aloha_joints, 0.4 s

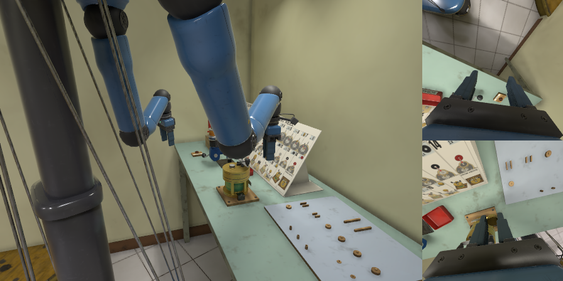R joints -24 26 84 0 -110 -127, 538 -11 189, 1 -1 -100, -49 -87 0, 23. L joints 43 7 105 0 -104 -45, 390 504 162, 10 10 -99, 2 99 10, 64. Torso joints 786. Base. Camera -166 -581 527, 58 76 -30, 79 -61 -3
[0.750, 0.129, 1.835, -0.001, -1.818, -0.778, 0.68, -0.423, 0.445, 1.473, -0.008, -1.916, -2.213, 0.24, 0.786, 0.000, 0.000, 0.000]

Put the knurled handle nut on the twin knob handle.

[0.750, 0.129, 1.836, -0.001, -1.819, -0.778, 0.68, -0.548, 0.477, 1.464, -0.005, -1.940, -2.602, 0.00, 0.786, 0.000, 0.000, 0.000]
